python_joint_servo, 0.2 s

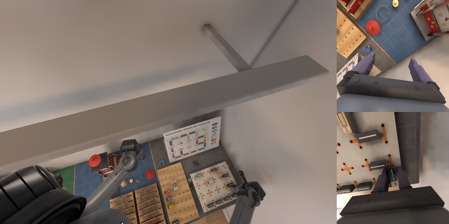R joints 11 0 23 56 12 -66 96, 428 -377 39, 0 0 -100, 77 -64 0, 27. L joints -30 0 -3 118 42 -88 -40, 240 280 187, 0 0 -100, 0 100 0, 94. Torso joints 786. Base. Camera 216 35 1020, 42 26 -87, 54 -84 0
right.servo_j([0.200, -0.008, 0.397, 0.977, 0.208, -1.154, 1.683])
right.gripper.move(0.027)
left.servo_j([-0.521, 0.002, -0.053, 2.066, 0.742, -1.539, -0.693])
left.gripper.move(0.094)
torso.move(0.786)
base.move(0.000, 0.000, 0.000)

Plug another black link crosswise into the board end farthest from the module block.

right.servo_j([0.198, -0.008, 0.394, 0.982, 0.211, -1.153, 1.683])
right.gripper.move(0.032)
